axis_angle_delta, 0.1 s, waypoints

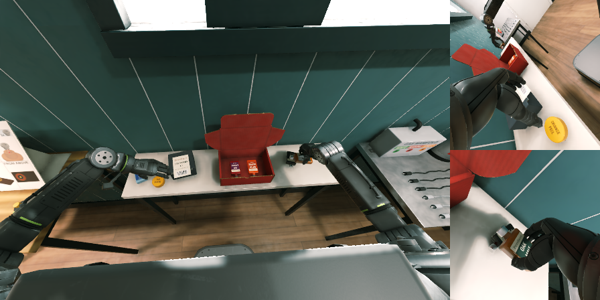R 502 -403 893, -1 -11 -99, 99 -14 0, 44, tips 14 11 105, 18 68 105, 3 68 105, -11 68 102, -23 63 92. L 421 257 933, 16 -2 -99, -1 100 -3, 76, tips 13 5 105, 18 -83 105, 3 -84 106, -10 -84 102, -23 -83 88. Base. Head -4 53. Camera 126 -5 1491, 60 -4 -80, -6 -100 0

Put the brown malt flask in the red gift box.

right position: -1.7 4.1 2.0; rotation: 0.02 0.00 1.00 19.4; gripper: 3.0; thumb: 0.1 3.0 -0.8; index: 0.0 -1.7 -0.3; middle: 0.0 -1.1 -0.2; ring: 0.0 -0.4 0.0; little: 0.0 0.0 0.0
left position: 2.2 3.9 -6.0; rotation: 0.47 0.88 0.02 2.1; thumb: 0.0 0.0 0.0; index: 0.0 -0.1 0.0; middle: 0.0 -0.1 0.0; ring: 0.0 -0.1 0.0; little: 0.0 0.0 0.0
base: 0.0 -0.1 0.0
head: -0.1 -0.1
